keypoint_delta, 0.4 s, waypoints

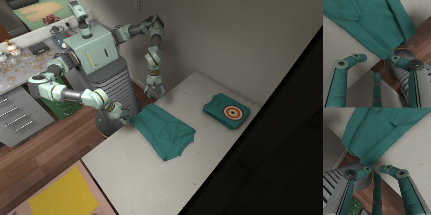R -244 773 540, 30 93 19, -54 33 -78, 15, tips 0 -16 147, 13 8 147, -13 8 147. L -84 759 704, -5 99 -14, -85 -12 -51, 55, tips 0 36 146, 31 -18 147, -31 -17 147. Base. Camera 901, -4 78 62, 100 6 0

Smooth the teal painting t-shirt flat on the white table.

R502501499501499503496502496t500499500i500500500m500500500 L501501499496499498504500502t500500500i500500500m500500500 B544500500
